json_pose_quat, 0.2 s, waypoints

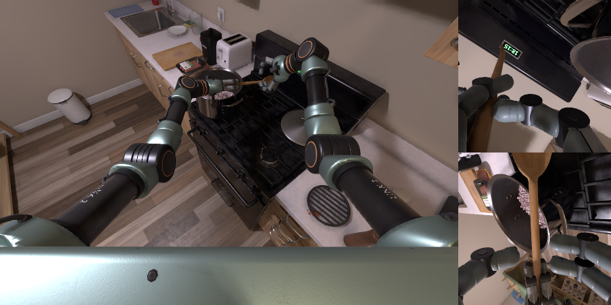R 775 -131 1246, 51 51 -70, -71 -21 -67, 26, tips 0 -22 130, 12 21 131, -12 21 131. L 789 -13 1206, 59 -73 -35, 54 68 -49, 0, tips 0 -24 118, 12 -29 146, -12 -32 146. Base. Head 0 57. Camera 123 0 1692, 54 0 -84, 0 -100 0
{"right": {"position": [0.775, -0.131, 1.246], "rotation": [0.382, -0.774, 0.498, -0.081], "gripper": 0.026, "thumb": [0.000, -0.022, 0.130], "index": [0.012, 0.021, 0.131], "middle": [-0.012, 0.021, 0.131]}, "left": {"position": [0.789, -0.013, 1.206], "rotation": [0.430, 0.134, 0.809, -0.377], "gripper": 0.000, "thumb": [0.000, -0.024, 0.118], "index": [0.012, -0.029, 0.146], "middle": [-0.012, -0.032, 0.146]}, "base": [0.000, 0.000, 0.000], "head": [0.000, 0.998]}

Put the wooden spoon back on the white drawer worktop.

{"right": {"position": [0.777, -0.131, 1.245], "rotation": [0.381, -0.774, 0.499, -0.080], "thumb": [0.000, -0.023, 0.130]}, "left": {"position": [0.791, -0.014, 1.205], "rotation": [0.429, 0.134, 0.810, -0.377], "thumb": [0.000, -0.029, 0.112], "index": [0.012, -0.023, 0.145], "middle": [-0.012, -0.029, 0.146]}, "base": [-0.036, -0.044, 0.075]}
